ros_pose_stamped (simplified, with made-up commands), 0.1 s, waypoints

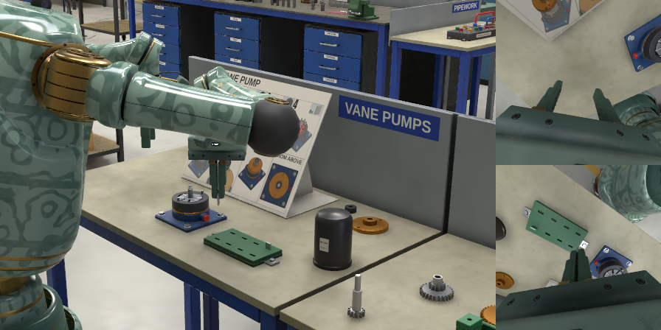R 423 -133 110, 0 -1 -100, -83 56 -1, 2. L 428 221 131, 0 0 -100, -55 -84 0, 60. Base. Camera -284 -1441 659, 48 82 -31, 86 -51 0
right_pose: {position: {x: 0.4233, y: -0.1328, z: 0.1101}, orientation: {x: 0.466, y: -0.885, z: 0.005, w: 0.001}}
right_gripper: {position: 0.0024}
left_pose: {position: {x: 0.4279, y: 0.2209, z: 0.1310}, orientation: {x: 0.958, y: -0.286, z: 0.000, w: 0.001}}
left_gripper: {position: 0.0597}
base: {forward: 0.0000, left: 0.0000, turn_left: 0.000}

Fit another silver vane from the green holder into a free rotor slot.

right_pose: {position: {x: 0.4123, y: -0.0201, z: 0.1098}, orientation: {x: 0.194, y: -0.981, z: 0.000, w: -0.002}}
right_gripper: {position: 0.0000}
left_pose: {position: {x: 0.4279, y: 0.2210, z: 0.1310}, orientation: {x: 0.959, y: -0.285, z: -0.003, w: 0.000}}
left_gripper: {position: 0.0607}
base: {forward: 0.0001, left: 0.0004, turn_left: 0.000}
